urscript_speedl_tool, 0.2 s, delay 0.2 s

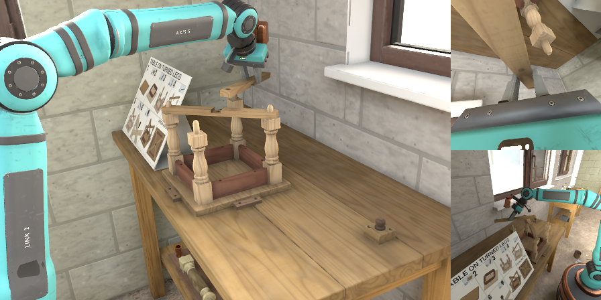R 58 301 1249, 17 82 55, -91 -7 40, 27. Base. Camera 570, -3 39 92, 100 7 0

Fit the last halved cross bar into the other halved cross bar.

speedl(in_tool([0.151, 0.079, -0.088, 0.02, -0.11, -0.16]), a=5)
rq_move(217)
set_base([0.000, 0.000, 0.00])
